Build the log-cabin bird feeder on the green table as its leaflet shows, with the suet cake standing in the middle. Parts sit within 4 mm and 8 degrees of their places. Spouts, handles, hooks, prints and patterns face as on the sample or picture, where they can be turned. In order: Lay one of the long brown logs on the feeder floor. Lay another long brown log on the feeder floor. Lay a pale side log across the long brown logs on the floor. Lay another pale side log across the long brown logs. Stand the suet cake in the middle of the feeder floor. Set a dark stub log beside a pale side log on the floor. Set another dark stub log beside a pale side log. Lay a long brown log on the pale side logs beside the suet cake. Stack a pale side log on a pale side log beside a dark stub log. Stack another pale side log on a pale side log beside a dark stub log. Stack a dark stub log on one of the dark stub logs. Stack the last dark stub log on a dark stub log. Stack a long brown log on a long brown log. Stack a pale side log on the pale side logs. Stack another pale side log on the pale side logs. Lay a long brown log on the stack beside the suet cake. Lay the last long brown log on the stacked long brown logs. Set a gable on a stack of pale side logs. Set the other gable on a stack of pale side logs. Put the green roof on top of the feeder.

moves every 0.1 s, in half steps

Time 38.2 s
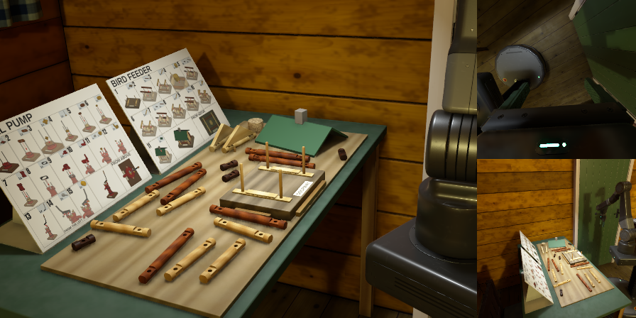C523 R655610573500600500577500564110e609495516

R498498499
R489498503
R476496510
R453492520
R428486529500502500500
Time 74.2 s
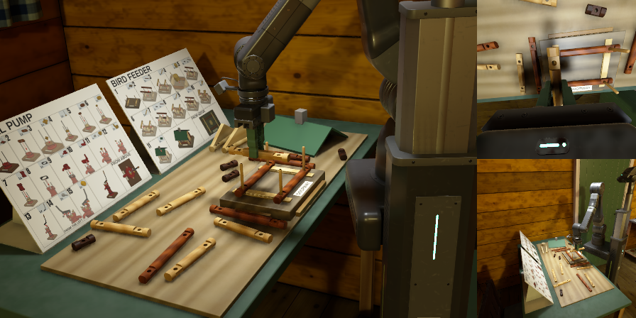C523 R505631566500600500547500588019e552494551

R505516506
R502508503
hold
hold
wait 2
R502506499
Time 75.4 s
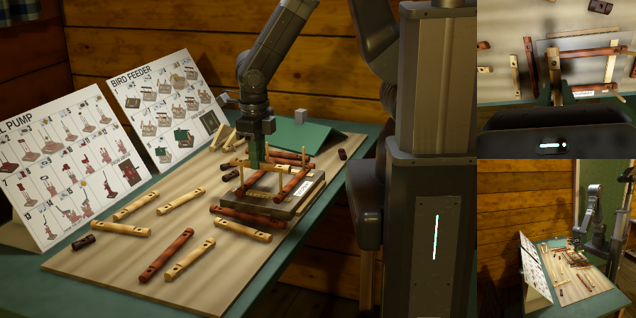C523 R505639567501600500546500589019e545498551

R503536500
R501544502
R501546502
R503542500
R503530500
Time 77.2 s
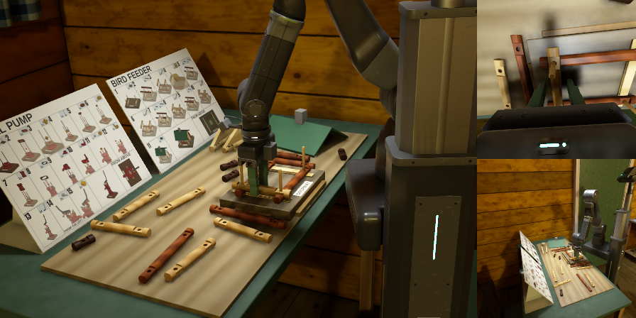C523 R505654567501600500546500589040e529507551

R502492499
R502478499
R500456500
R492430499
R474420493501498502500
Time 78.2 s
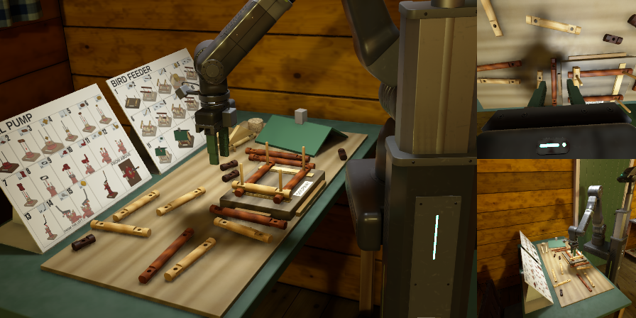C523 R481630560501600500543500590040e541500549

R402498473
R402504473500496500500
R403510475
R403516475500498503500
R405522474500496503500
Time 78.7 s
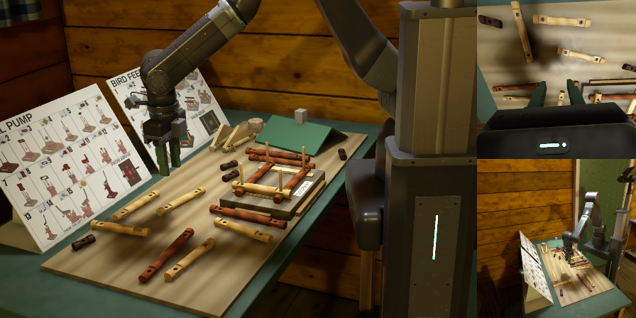C523 R453632553500600500541500591040e524511545

R406528475
R407536477500498500500
R411542479498496501500
R423546480
R438550483
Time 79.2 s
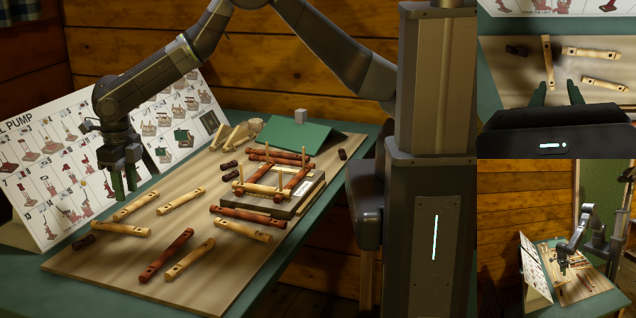C523 R429644546501600500538500593040e505529541

R457546488501498502500
R475538494
R490526497
R498516501
R501506502
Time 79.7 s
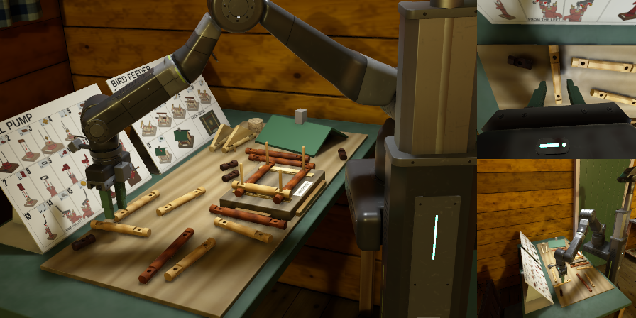C523 R424652545500600500537499593040e499539539

R501500502
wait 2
R501510502
R501522502
R501532502
R500536503
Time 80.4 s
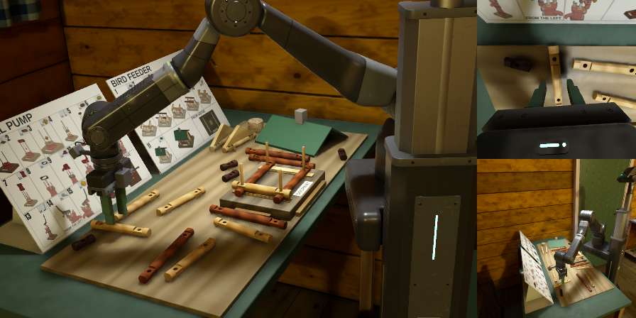C523 R423657545500600500537499593040e497542539

R500530503
R501522502
R503512500
R503506500
hold
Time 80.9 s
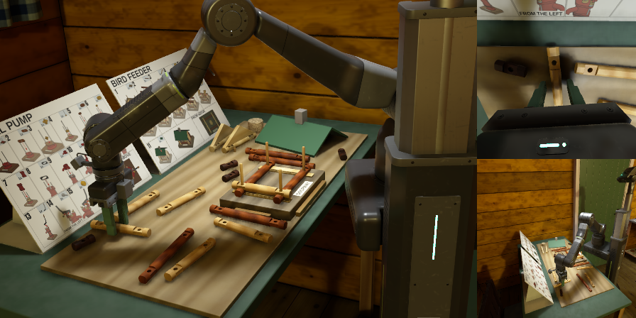C523 R423663545500600500537500593040e495545538

hold
R501498502
hold
R501498502498500501476
hold
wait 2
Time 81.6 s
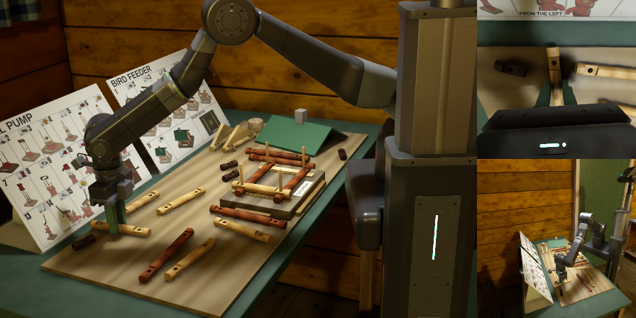C523 R423663545500600500537500593019e495545539

R501496502
R504484502
R508466504500500500496
R527446514
R551434529
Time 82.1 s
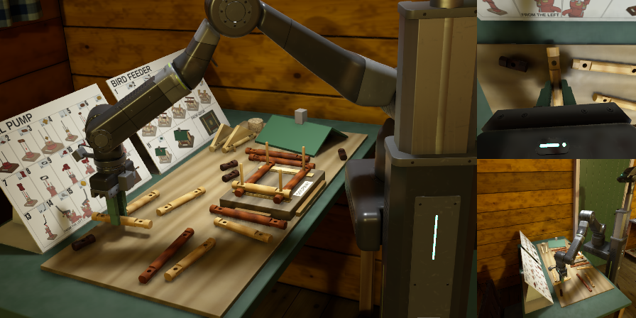C523 R426656546500600500537500593019e498539539

R570434539500502500500
R580442546
R585450550500502497500
R591456550500504497500
R592460552
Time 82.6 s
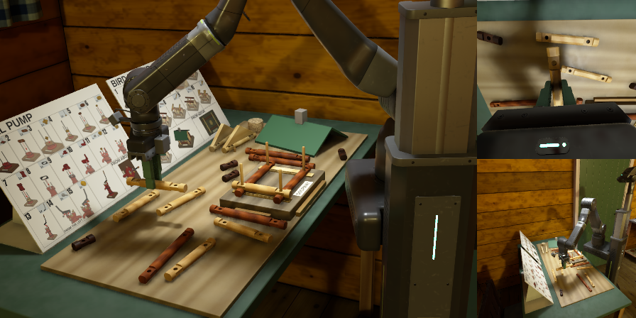C523 R447641558500600500539500592019e514519547

R592462552500502500500
R592466552500504500500
R594470550
R595472552
R595474552502502499500
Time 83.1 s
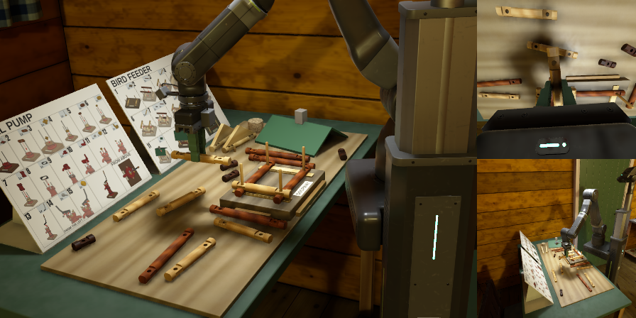C523 R473632572499600500541500591019e533504554

R595478552502504499500
R595480552500504500500
R596484554
R596488554499502498500
R596492554500504497500
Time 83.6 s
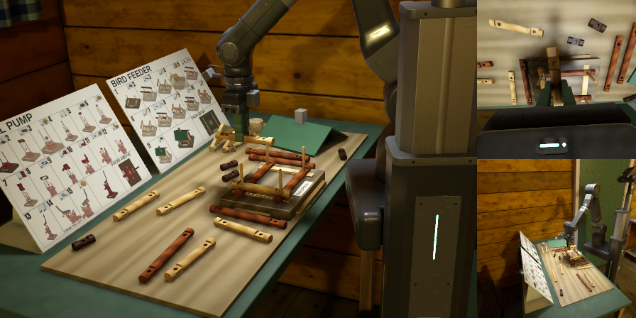C523 R500627587499600499544501590019e550496560

R595498552502504499500
R587508548
R575518543
R552524530
R531526516
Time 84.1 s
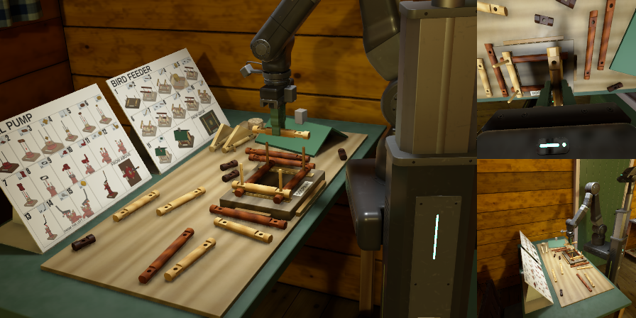C523 R521630599500600500545501589019e558494566

R513520507
R504512502
R503506500
hold
hold
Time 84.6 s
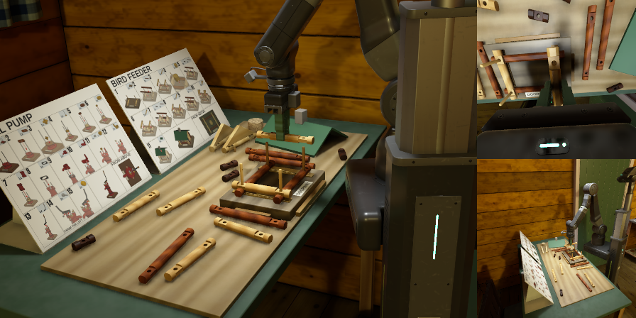C523 R523634600500600500545500589019e555495567

hold
hold
hold
R500500497
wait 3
R501506502500502500500
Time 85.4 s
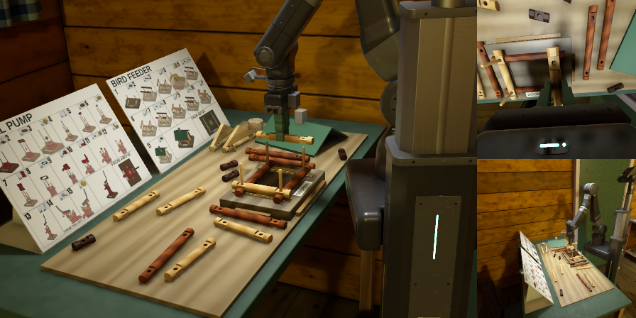C523 R522634599500600500545500589019e555495567

R501512502
R501516502
R503518500
R502522499
R502526499
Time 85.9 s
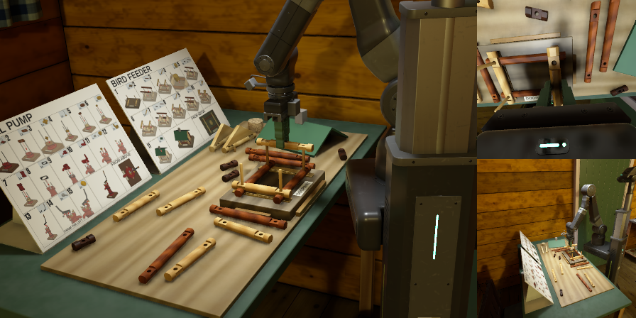C523 R522639600500600500546500589019e550497570

R502536499
R502544499
R500546500
R500540500
R503530500
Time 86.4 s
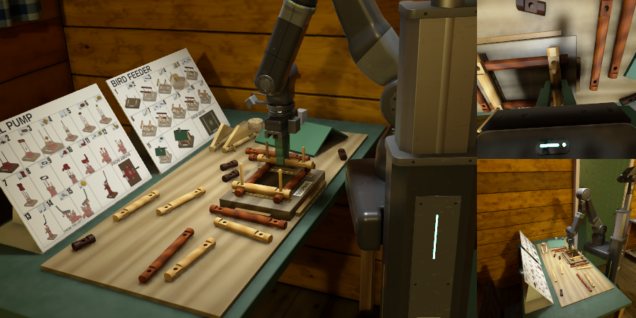C523 R522651600500600500546500589019e538504575

R503520500
R502512499
R502506499
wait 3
R500502500500500500540
R500502500500500500540
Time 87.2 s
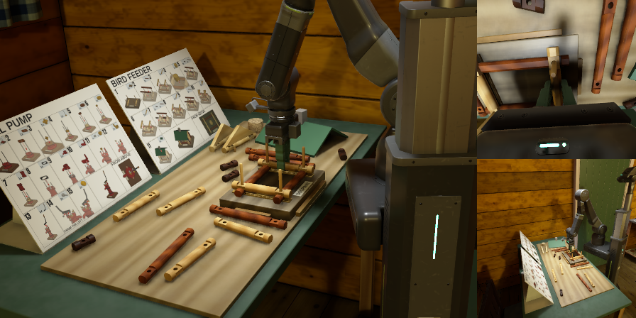C523 R522653599500600500546500589019e535506576

R503500500500500500540
R503500500500500500540
R502500499500500500540
R500500500500500500522
hold
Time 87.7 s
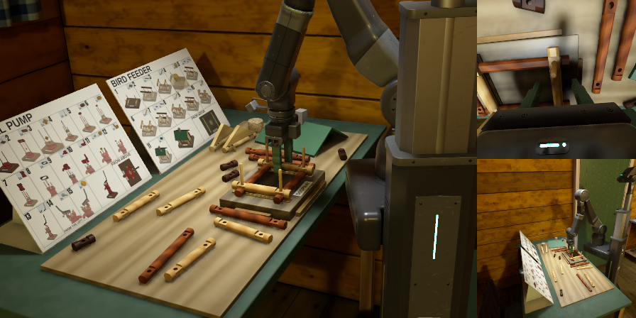C523 R522654599500600500546500589059e535506576

hold
R503492500
R503478500
R501454504
R500428513
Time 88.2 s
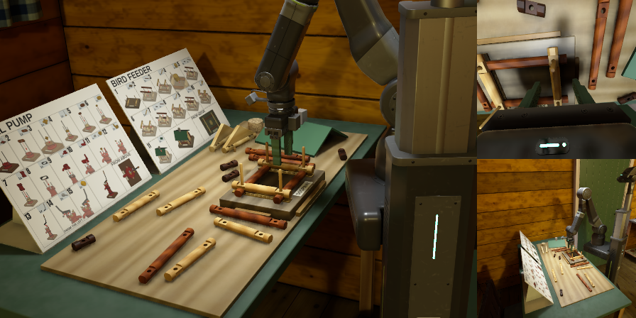C523 R522646600500600500546500589062e540503574

R496418534500502500500
R492426560500506500500
R488444584500506500500
R486462595500506500500
R486476601500508500500
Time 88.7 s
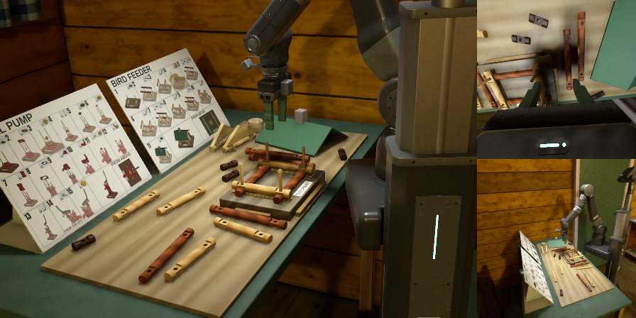C523 R519630621500600500551501586062e554497576

R485486604502508499500
R487492605502508499500
R487498605500508500500
R485504604500508500500
R485508604503508500500
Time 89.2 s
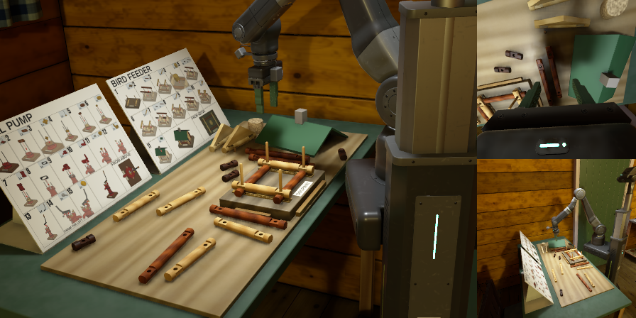C523 R515630650500600499557501582062e548504592

R485512604503508500500
R487516602501508502500
R486520601500508500500
R485524599500508500500
R486530598501506502500
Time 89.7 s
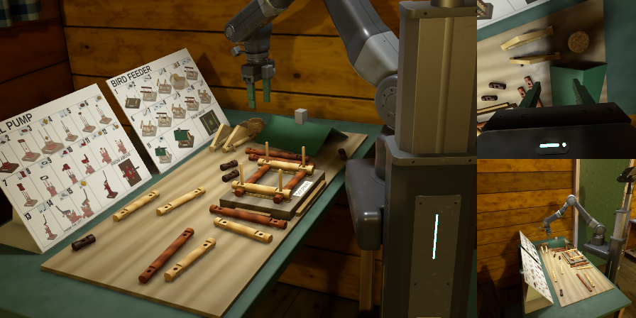C523 R510636679500600499563501578062e542519611

R488536597503506500500
R489540586503506500500
R490546572501506502500
R493544552
R495536529
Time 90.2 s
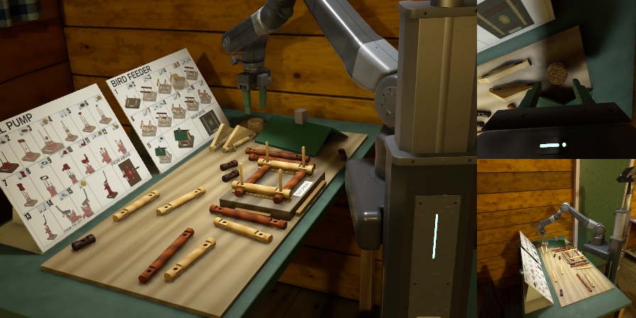C523 R507648699500600499566501575062e538538627

R497524512
R501514504
R503508500
hold
R500498497
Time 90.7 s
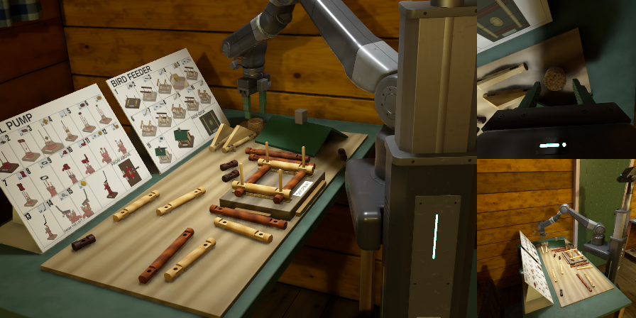C523 R507651700500600500566501575062e537541629

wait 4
R500496497
hold
hold
hold
R502508496
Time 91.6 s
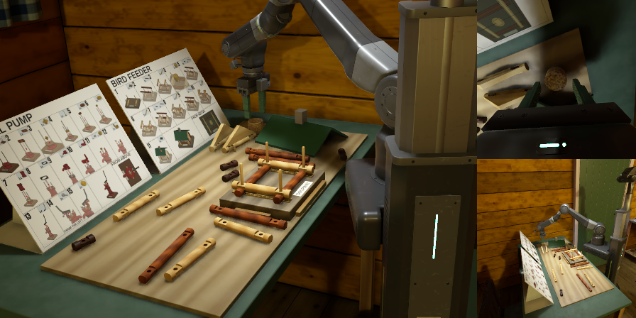C523 R507651700500600500566500575062e537541628

R502520493
R501530494
R500534497
R500530497
R502522496
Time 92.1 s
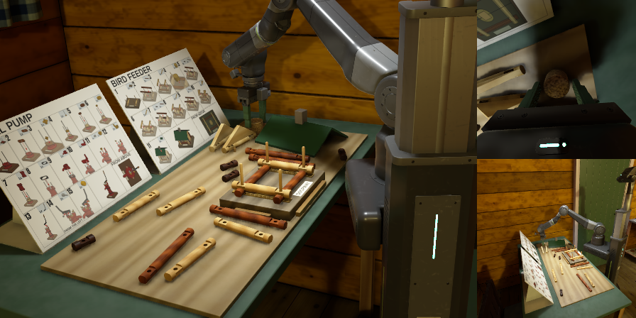C523 R507659699500600500566501575062e535545630

R503512498
R502506499
hold
hold
hold
R502498499502500499497
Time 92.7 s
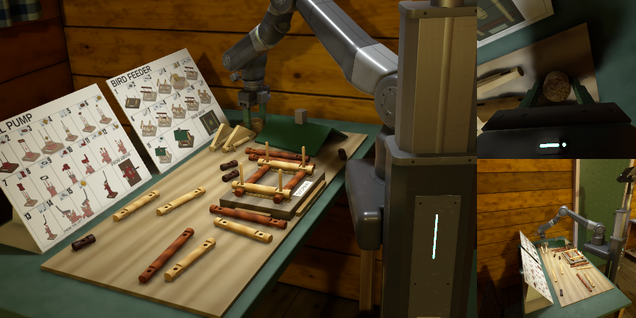C523 R507661699500600500566500575062e535546631

R502498499502500499496
hold
hold
R502498499500502500497
hold
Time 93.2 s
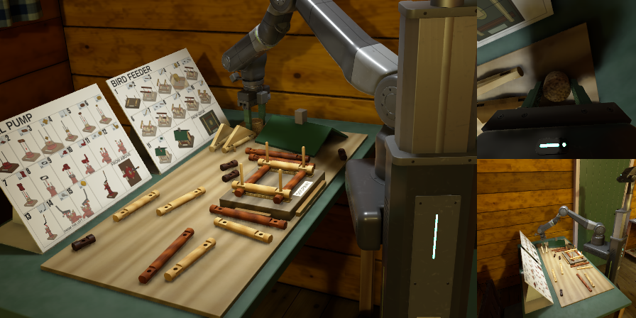C523 R507661699500600500567500574055e535546631

R502498499500500500497
hold
R502498496500500500497
hold
R502498499500500500497
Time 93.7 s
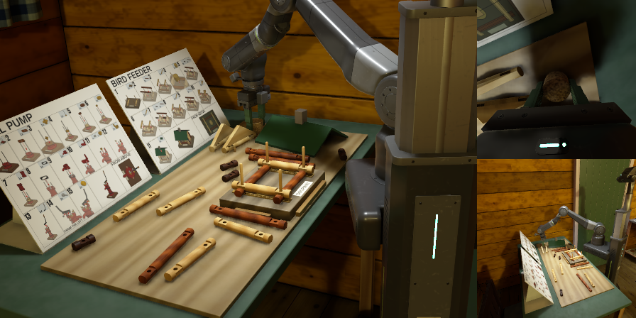C523 R507661699500600500567500574049e535546631

hold
hold
hold
R500482497
R501464494
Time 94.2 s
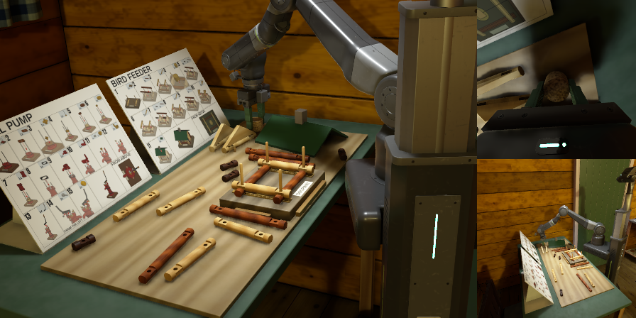C523 R507659699501600500567500574047e535546630

R504438479
R504420461
R504418438
R508430420
R509442408
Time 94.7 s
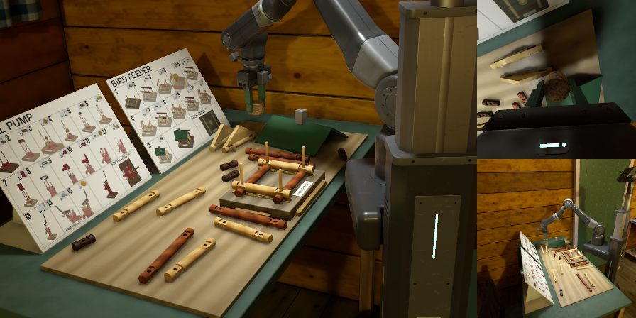C523 R508640684500600500567499574047e539527618

R510450403
R509458399
R509464396
R509470393498500501500
R509474393
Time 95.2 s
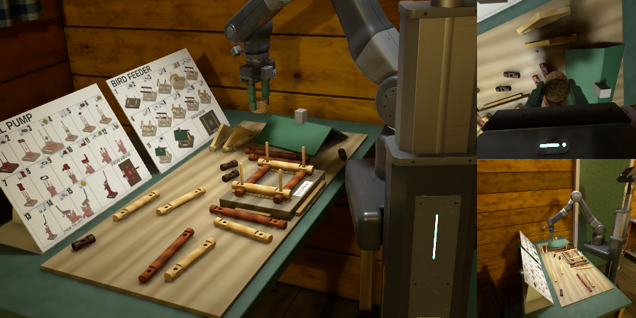C523 R510630655500600500567500574047e544510599

R509480393
R509484393
R509488393
R508490391
R510496390
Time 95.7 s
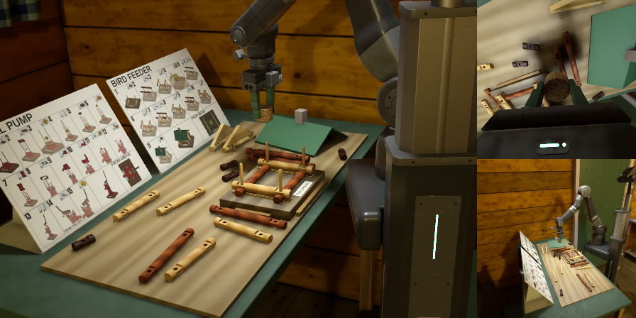C523 R512627625500600500567500574047e551499580

R511500392
R509506393500502500500
R508514394
R509524396
R508532401
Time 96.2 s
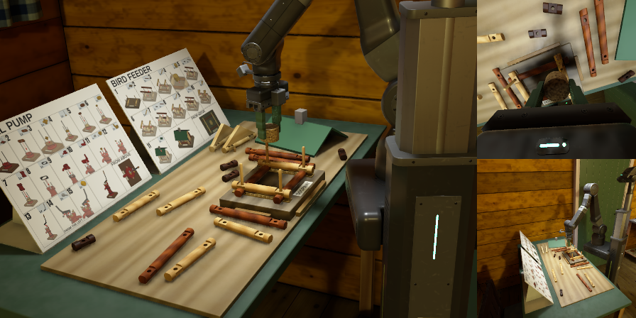C523 R514632596500600501568499574047e554495566

R508544414
R506554431
R504552456
R503542478
R504528492
